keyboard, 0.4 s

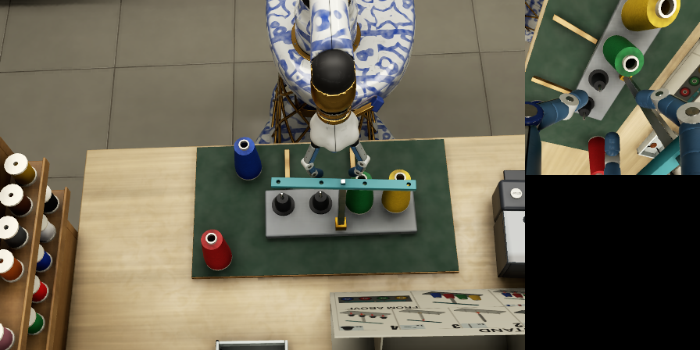R 44 1302 636, 2 98 -17, 1 -17 -98, 57, tips 0 -38 147, 32 18 147, -31 17 146. Base. Camera 2401, -6 90 43, 100 7 0

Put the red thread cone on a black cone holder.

> a81 r43 s7 k1
